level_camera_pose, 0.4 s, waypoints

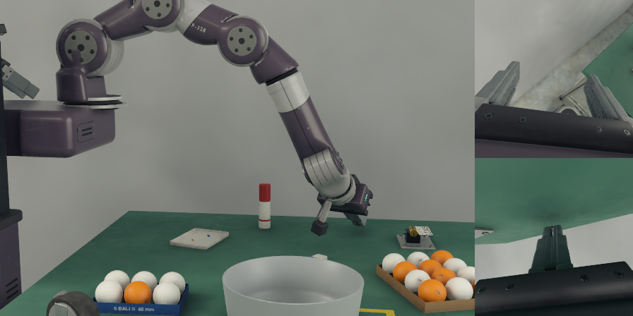R 258 337 1317, 45 61 66, -83 1 56, 2. L -509 83 1554, 69 61 39, 52 -5 -85, 94. Base. Camera 365, 0 16 99, 100 0 0
R565584579545561566417501556002 L373521638569561539552495415094 B500500500

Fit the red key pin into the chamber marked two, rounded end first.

R568573576529573562405512530006
